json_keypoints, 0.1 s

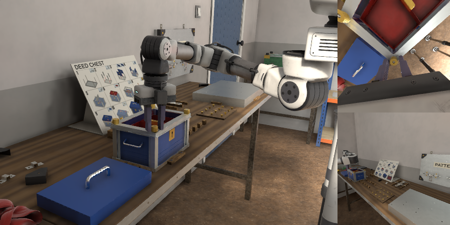R 607 198 143, 1 0 -100, -56 -83 -1, 29. Base. Camera 166 966 445, 44 -85 -28, -89 -46 2
{"arm": {"points": [606.1, 198.2, 262.6, 620.6, 218.7, 142.7, 593.5, 178.2, 142.4]}, "base": [0.0, 0.0, 0.000]}

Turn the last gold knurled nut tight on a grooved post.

{"arm": {"points": [606.7, 199.0, 262.5, 609.8, 222.9, 142.5, 604.9, 174.4, 142.6]}}
